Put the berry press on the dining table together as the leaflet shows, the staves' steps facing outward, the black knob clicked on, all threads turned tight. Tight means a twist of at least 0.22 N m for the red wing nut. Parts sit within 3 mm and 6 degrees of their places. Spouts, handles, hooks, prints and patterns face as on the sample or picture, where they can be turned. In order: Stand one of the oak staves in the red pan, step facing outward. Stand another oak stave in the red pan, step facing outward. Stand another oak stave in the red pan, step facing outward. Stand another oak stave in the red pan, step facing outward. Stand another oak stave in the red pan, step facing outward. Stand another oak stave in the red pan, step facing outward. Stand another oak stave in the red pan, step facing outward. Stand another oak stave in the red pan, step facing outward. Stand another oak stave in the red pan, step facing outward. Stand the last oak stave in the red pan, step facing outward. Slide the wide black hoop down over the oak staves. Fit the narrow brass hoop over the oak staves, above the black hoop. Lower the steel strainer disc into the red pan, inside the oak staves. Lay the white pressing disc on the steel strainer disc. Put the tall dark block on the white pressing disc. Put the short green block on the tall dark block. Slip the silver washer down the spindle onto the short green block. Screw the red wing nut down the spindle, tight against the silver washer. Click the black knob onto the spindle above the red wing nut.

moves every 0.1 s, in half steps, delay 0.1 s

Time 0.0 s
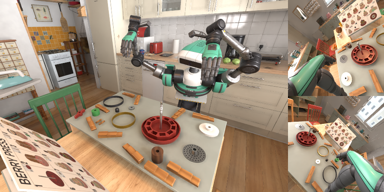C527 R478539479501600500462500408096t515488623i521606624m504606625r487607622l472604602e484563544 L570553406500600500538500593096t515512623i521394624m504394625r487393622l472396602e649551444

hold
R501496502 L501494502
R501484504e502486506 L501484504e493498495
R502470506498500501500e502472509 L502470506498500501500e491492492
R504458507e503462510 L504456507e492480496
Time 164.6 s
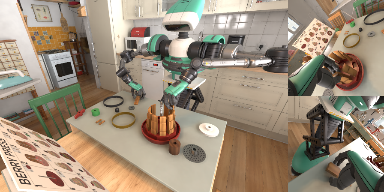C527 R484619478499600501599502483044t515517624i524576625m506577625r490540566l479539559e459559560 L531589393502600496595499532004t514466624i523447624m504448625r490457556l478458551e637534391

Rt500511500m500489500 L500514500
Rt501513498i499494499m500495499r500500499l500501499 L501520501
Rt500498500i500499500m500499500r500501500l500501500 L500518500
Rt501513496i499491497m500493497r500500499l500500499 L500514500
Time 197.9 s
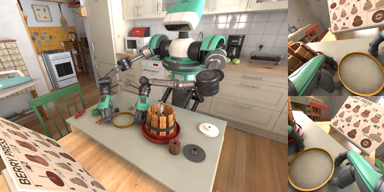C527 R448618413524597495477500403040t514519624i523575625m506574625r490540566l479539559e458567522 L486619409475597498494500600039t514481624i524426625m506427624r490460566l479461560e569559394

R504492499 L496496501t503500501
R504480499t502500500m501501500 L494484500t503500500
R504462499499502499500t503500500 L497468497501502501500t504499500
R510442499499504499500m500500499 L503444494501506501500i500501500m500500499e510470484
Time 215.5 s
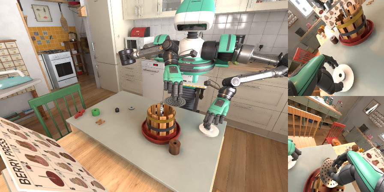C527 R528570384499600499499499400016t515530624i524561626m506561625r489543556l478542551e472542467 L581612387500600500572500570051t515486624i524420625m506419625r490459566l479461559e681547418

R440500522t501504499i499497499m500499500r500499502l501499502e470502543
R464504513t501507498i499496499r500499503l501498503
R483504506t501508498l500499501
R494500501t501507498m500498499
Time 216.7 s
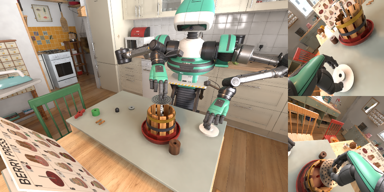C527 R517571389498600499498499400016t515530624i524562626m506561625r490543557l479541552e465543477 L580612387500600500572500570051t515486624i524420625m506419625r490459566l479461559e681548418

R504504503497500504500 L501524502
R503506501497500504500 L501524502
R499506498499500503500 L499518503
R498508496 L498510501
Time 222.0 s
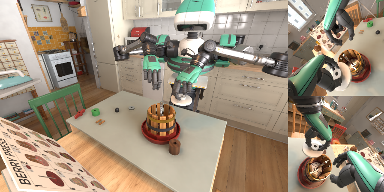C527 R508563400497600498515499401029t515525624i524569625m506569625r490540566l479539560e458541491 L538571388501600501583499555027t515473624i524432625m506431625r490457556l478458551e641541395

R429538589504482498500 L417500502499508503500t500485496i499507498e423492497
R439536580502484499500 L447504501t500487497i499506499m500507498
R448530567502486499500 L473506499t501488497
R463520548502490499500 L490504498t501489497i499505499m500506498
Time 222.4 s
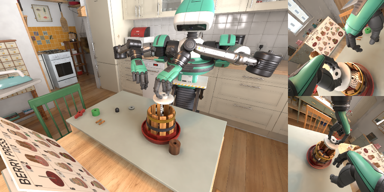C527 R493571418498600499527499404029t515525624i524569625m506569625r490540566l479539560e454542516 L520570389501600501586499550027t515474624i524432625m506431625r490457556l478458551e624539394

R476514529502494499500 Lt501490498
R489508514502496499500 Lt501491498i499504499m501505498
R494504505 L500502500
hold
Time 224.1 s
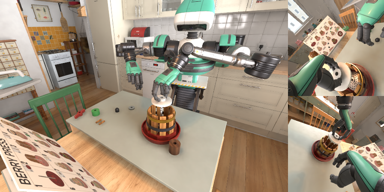C527 R488574425499600500533500406029t515525624i524569625m506569625r490540566l479539560e455541526 L519574388500600501586499551027t515474624i523432625m506431625r490457556l478458551e623541394

Lt501489497
hold
Lt500490498
L500500500
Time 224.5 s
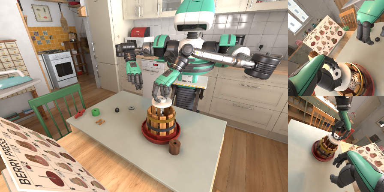C527 R488574425499600500533500406029t515525624i524569625m506569625r490540566l479539560e455541526 L519575388500600501586499551028t515474624i523432626m506431625r490457556l478458551e623541394

L500508500
L500520500
L500532500t501491498i500504499
L501542502m501505498
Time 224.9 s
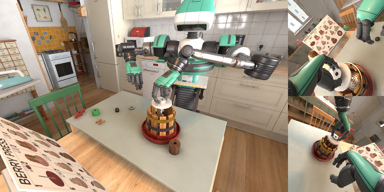C527 R488574425499600500533500406029t515525624i524569625m506569625r490540566l479539560e455541526 L519576388500600501586499551028t515474624i523432626m506431625r490457556l478458551e624542394

L503546501t501492498i500503499
L502546499m500504499
L500544500
L500544500t501489497i499504499m500506498
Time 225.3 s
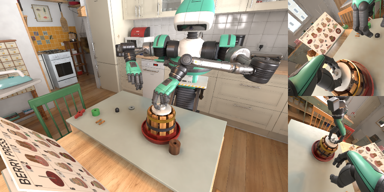C527 R488574425499600500533500406029t515525624i524569625m506569625r490540566l479539560e455541526 L519585388500600501586499551028t515475624i524432625m507431625r490457556l478458551e624547395

L500540500t501487497i499506499m500507498
L500536500t501486497e505510502
L500526500i499507498m500508497
L501514502
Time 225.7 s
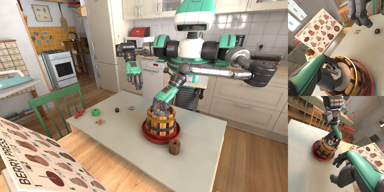C527 R488574425499600500533500406029t515525624i524569625m506569625r490540566l479539560e455541526 L519594388500600501586499551027t515474624i524432626m506431625r490457556l478458551e625550395

R501500502 L501506502t501488497i499506498m500507497
Lt501489497i499504499m500506498
hold
Lt501488497
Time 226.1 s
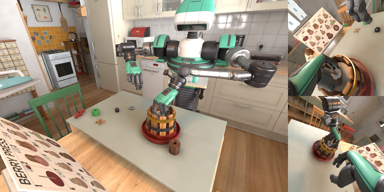C527 R488574425499600500533500406029t515525624i524569625m506569625r490540566l479539560e455541527 L519596388501600501586499551027t515474624i524432625m507431624r490457556l478458551e625551395

R498500501t500497500i500503500m500503500 Lt501490498m500505499
R487504502t500491500i500509500m500509500 Lt500497500i500501500m500502500
R472512502t500486500i500514500m500514500 Lt500501500i500499500m500499500
R448524503500498500500t500485500i500514500m500514500 Lt500501500i500499500
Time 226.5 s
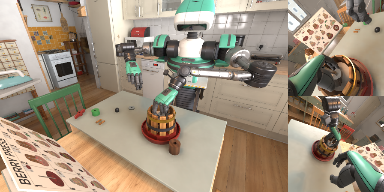C527 R487574426499600500533500406035t515522624i524572626m506572625r490540566l479539560e455541527 L519596388500600501586499551028t515475624i524432625m507431625r490457556l478458551e625551395

R425534505500496500500 L500498500t500502500i500498500m500498500
R403542506500496500500 L500492500t500502500i500497500m500498500
R391550508500494500500 L500482500t500505500i500495500m500495500r500501502l500501501
R384552507 L500464500m500497500r500503503l500501503
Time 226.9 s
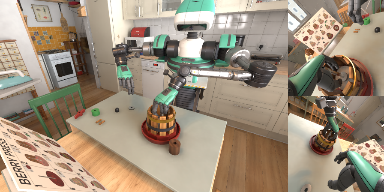C527 R472581426499600500535500406063t515508624i524586626m506586625r490540566l479539560e456541531 L519596388500600501586499551033t515477624i524430625m507429625r490457556l478458551e625551395

R384552507500496500500 L500450500i500497500m500498500r500503505l500501504
R385552506500494500500 L500436500m500499500r500501506l501502506
R385552506 L501432497t500501500r500500505
R385552506499496503500e495514467 L504438485500498500500r500501503l501500503
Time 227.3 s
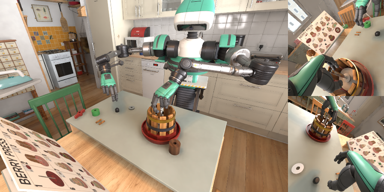C527 R449592428500600500539500408064t515507624i524586626m506586625r490540566l479539560e456543530 L519587388500600501586499551040t515481624i524425625m507426625r490460561l478459555e625547395

R389552509499494503500 L510456471500496500500r500500502l500500502
R405548505 L517484448500492500500r500500502e513486498
R427544504501496502500 L524510429500488500500
R453532503 L528538416500484500500
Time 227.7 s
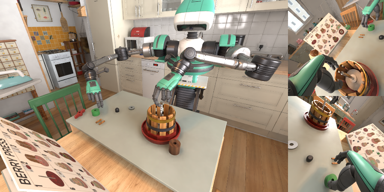C527 R426602429500600500542500409064t515507624i524586626m506586625r490540566l479539560e455547521 L520577383500600501585499553041t515481624i524425625m507425625r490460565l478460559e625543394

R475522503 L530562415500482500500r500500501l501501501
R489512501 L527580421499482498500
L524586429497484499500
R498500501 L519582442498486501500
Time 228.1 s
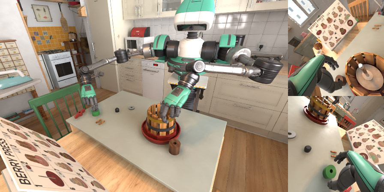C527 R420608430500600500543500410064t515507624i524586626m506586625r490540566l479539560e455550516 L526589366501600501578499563041t515481624i524425625m507425625r490460566l479461560e629547395

L517572456498488501500e502522504
L509550473
L505528487
L500514496500498500500
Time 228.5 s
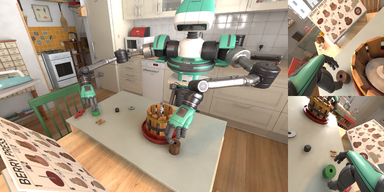C527 R419608430499600500543500410064t515507624i524586626m506586625r490540566l479539560e455550516 L530603356501600501573499569041t515481624i524425625m507425625r490460566l479461560e629552396

L501506497
hold
hold
hold
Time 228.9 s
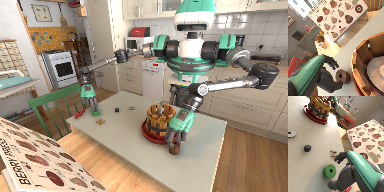C527 R419608430499600500543500410064t515507624i524586626m506586625r490540566l479539560e455550516 L530605355501600501572499569041t515481624i524425625m507425625r490460566l479461560e629553396

hold
hold
hold
L501498502
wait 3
Lt500506500i500494500m500495500
Lt500511500i500489500m500489500
L500498500
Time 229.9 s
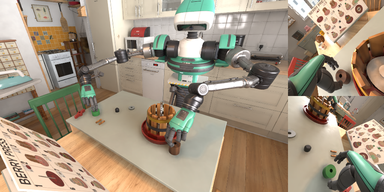C527 R419608430499600500543500410064t515507624i524586626m506586625r490540566l479539560e455550516 L530605355501600501572499569043t515482624i524424625m507424625r490460566l479461560e629553396

Li500494500
hold
hold
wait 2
L502504499
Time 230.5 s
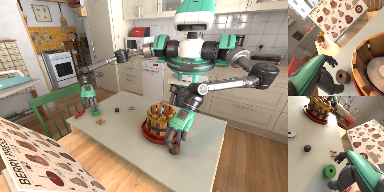C527 R419608430499600500543500410064t515507624i524586626m506586625r490540566l479539560e455550516 L530605355501600501572499569063t515492624i524414625m507414625r490460566l479461560e629553396

L503514501
L503524501
L503532501498500501500
L503532501
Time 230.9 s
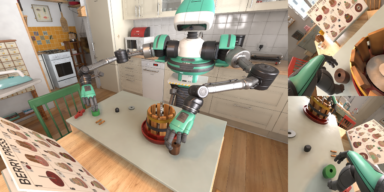C527 R419608430499600500543500410064t515507624i524586626m506586625r490540566l479539560e455550516 L530608355501600500572499569063t515492624i524414625m507414625r490460566l479461560e629554396

L503526501
L500514500
hold
hold
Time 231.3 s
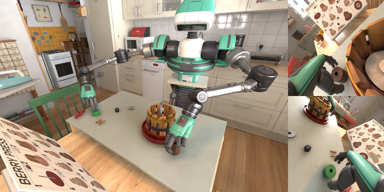C527 R419608430499600500543500410064t515507624i524586626m506586625r490540566l479539560e455550516 L530613355500600500572500569063t515492624i524414625m507414625r490460566l479461560e629557397

hold
Lt500493500i500505500m500505500
Lt500488500i500511500m500511500
Lt500494500i499502500m500502500
Lt502477496i499511499m499510498r500499498l500499498
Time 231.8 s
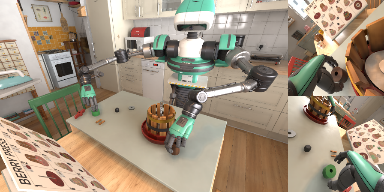C527 R419608430499600500543500410064t515507624i524586626m506586625r490540566l479539560e455550516 L530613355500600500572500569048t515484624i524421626m507421625r490460566l479461560e629557397

Lt500499500i500504500m500503500r500499500l500499500
Lt500499500i500505500m500504500r500500501
Lt500489498i499507499m500506499r500500499l501500500
Lt503469491i498513497m500512497r500500497l500500497
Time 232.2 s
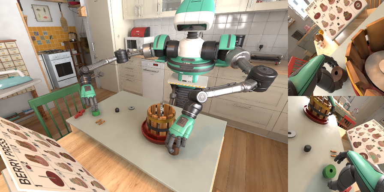C527 R419608430499600500543500410064t515507624i524586626m506586625r490540566l479539560e455550516 L530613355500600500572500569042t515481624i524424626m506424625r490460566l479460560e629557397

Lt504463487i498516496m499514495l501500497
Lt503471491i499514497m500512496r500500497
Lt502476493m500512497r500500497l501500498
Lt502482496i499512498m501509498l500500498
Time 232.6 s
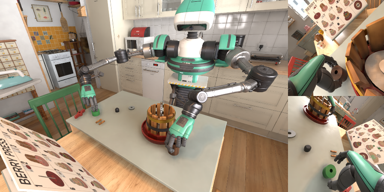C527 R419608430499600500543500410064t515507624i524586626m506586625r490540566l479539560e455550516 L530613355500600500572500569037t515476624i524424625m506425624r490460563l479460557e629557397

Lt501487497i498509499m500506499r500500497l500500498
Lt501491498i498507499m500504499r500500497l500500498
Lt501493499i499505499m500503500l500499498
Lt501495499i499504499m501502500r500499498l500499498
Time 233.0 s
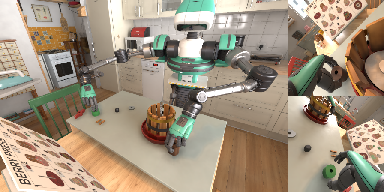C527 R419608430499600500543500410064t515507624i524586626m506586625r490540566l479539560e455550516 L530613355500600500572500569039t515478624i524424625m506425625r490460559l479460553e629557397

Lm501501500
Li499504500r500498499
Lt501491499i499506500m500503500
L500494500t502486497i499508499m500505498
L500486500m500506499r499499499l500499499
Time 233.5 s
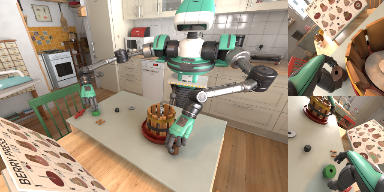C527 R419608430499600500543500410064t515507624i524586626m506586625r490540566l479539560e455550516 L530613355500600500572500569040t515479624i524424625m506424625r490458557l479459552e629557397

L495466504500502500500t501489498i499507499m500504499
L485444510500504500500t501491498i499506499
L472420516500506500500t501492499m500503499r500500499e483464493
L460400523500508500500t501493499i499505499m500502499e472456491
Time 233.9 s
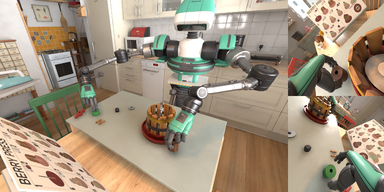C527 R419608430499600500543500410064t515507624i524586626m506586625r490540566l479539560e455550516 L529607356501600500573500569039t515478624i523424625m506425625r490457557l478458551e629554396

L452388530500512500500e463452493
L447386534500514500500t501492499m500502500e456452496
L451390541500514500500t501490498i500506499
L460400550502514499500t501488498m500504499
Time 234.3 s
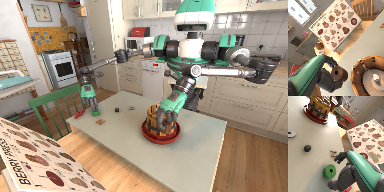C527 R419608430499600500543500410064t515507624i524586626m506586625r490540566l479539560e455550516 L520585361500600500578500563039t515479624i523424625m506425625r490457556l478458551e622545395

L477416564500514500500t501489498m500504499
L499438578500514500500t501490498
L518462584500512500500t501492498m500503499
L526482578500510500500t500492499e530492497
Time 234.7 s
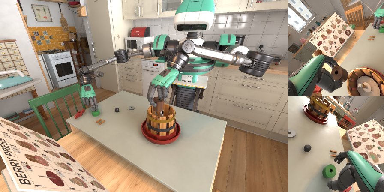C527 R419608430499600500543500410064t515507624i524586626m506586625r490540566l479539560e455550516 L514568374501600500584500555039t515478624i524424625m506425625r490457556l478458551e618538395

L523496562i499505500m500502500e523496498
L515504537502504499500t501490498i499506499m500503499e517500499
L509506518t501489498
L503504507t501492498i499506499m500503499
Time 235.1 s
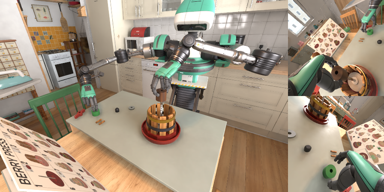C527 R419608430499600500543500410064t515507624i524586626m506586625r490540566l479539560e455550516 L519566387500600499586500551039t515478624i524424625m506425625r490457556l478458551e622537394

Lt501493499m500502500
hold
Lt501490498m500503499
Lt501489498m500504499
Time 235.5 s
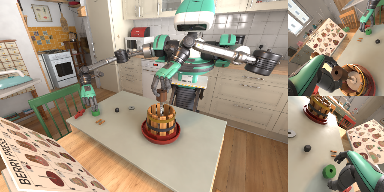C527 R419608430499600500543500410064t515507624i524586626m506586625r490540566l479539560e455550516 L519567388501600500587499550039t515479624i524424625m506425625r490457556l478458551e623538394

hold
R502504499 L500500500t501490498m500503499
R503512501 L501504502
R504522500 L504506503
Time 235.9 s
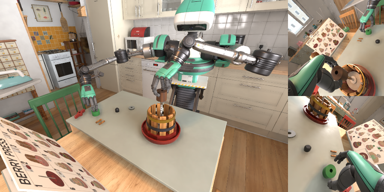C527 R419608430499600500543500410064t515507624i524586626m506586625r490540566l479539560e455550516 L519567388501600500587499550039t515478624i524424625m506425625r490457556l478458551e623538394

R503530501 L505506502498500501500
R503530501 L503506501
R503524501 L499508498
R502512499 L498510496
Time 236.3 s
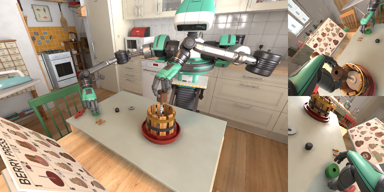C527 R420614430499600500543500410064t515507624i524586626m506586625r490540566l479539560e455552516 L520568388500600499587500550039t515478624i524424625m506425625r490457556l478458551e624539394

R500506500 L499512498
L500510500
hold
hold
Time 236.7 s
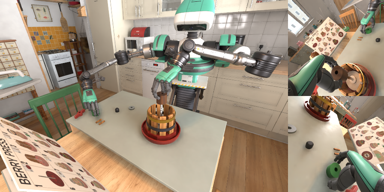C527 R420615430499600500543500410064t515507624i524586626m506586625r490540566l479539560e455552516 L519571388500600499587500550039t515478624i524424625m506425625r490457556l478458551e624540394

hold
Rt500507500i500495500m500495500 L501508502
R500498500t500513500i500489500m500489500 L503520501
Ri500488500m500489500 L502536499
Rt501514498i499494499m500494499r500500499l500501499 L500544500
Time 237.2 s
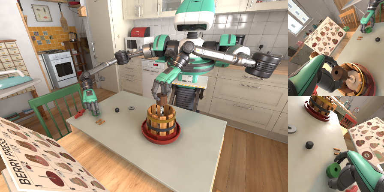C527 R420615430499600500543500410054t515513624i524581626m506581625r490540566l479539560e455552516 L519573388500600499587500550039t515478624i524424625m506425625r490457556l478458551e624541394

Rt500499500i500498500m500499500r500499500l500501500 L498548501
Rt500507499i499494499m500495499r500500499l500500499 L500548500
Rt501521495i499485497m500486496r500500497l501500498 L500550500
Rt503537488i498480495m499481494 L500548500e505516502
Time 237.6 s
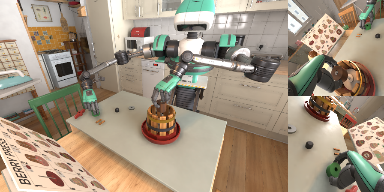C527 R420615430499600500543500410042t515519624i524575625m506576625r490540566l478539559e455552516 L519582388501600499587500550039t515478624i524424625m506425625r490457556l478458551e625545395

Rt503532490i498485496m499486495r500500497l501501497 L500546500
Rt503527493i498487498m500487497r500500497 L500538500
Rt502520496i499490499m501490498l501500498 L501528502
Rt501514498i499492499m501493499r500500497l500500498 L501516502
